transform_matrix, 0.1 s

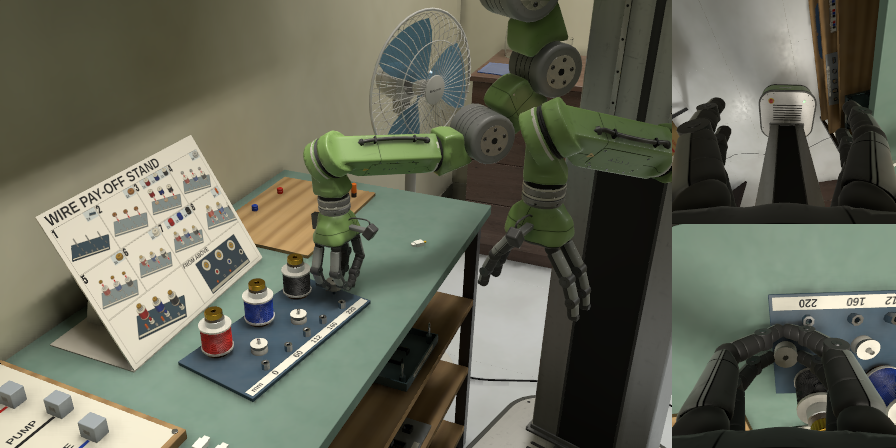R 400 -347 44, -1 7 -100, 99 11 0, 0, tips 18 -6 144, 18 5 144, -18 22 146, -18 -18 146. L 387 35 171, 0 0 -100, 0 -100 0, 126, tips 18 74 147, 18 -74 147, -18 -74 147, -18 74 147. Base. Camera 1255 439 748, -65 -61 -45, -67 74 -3
right matrix: -0.106 0.994 -0.011 0.400 0.992 0.107 0.066 -0.347 0.067 -0.004 -0.998 0.044; gripper: 0.000; thumb: 0.018 -0.006 0.144; index: 0.018 0.005 0.144; middle: -0.018 0.022 0.146; ring: -0.018 -0.018 0.146
left matrix: 1.000 0.000 -0.002 0.387 0.000 -1.000 0.000 0.035 -0.002 0.000 -1.000 0.171; gripper: 0.126; thumb: 0.018 0.074 0.147; index: 0.018 -0.074 0.147; middle: -0.018 -0.074 0.147; ring: -0.018 0.074 0.147
base: 0.000 0.000 0.000

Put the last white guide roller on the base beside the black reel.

right matrix: -0.105 0.994 -0.019 0.400 0.981 0.107 0.160 -0.348 0.161 -0.002 -0.987 0.038; thumb: 0.018 -0.008 0.145; index: 0.018 0.007 0.145; middle: -0.018 0.017 0.145; ring: -0.018 -0.014 0.145
left matrix: 1.000 0.000 -0.001 0.387 0.000 -1.000 0.001 0.035 -0.001 -0.001 -1.000 0.171
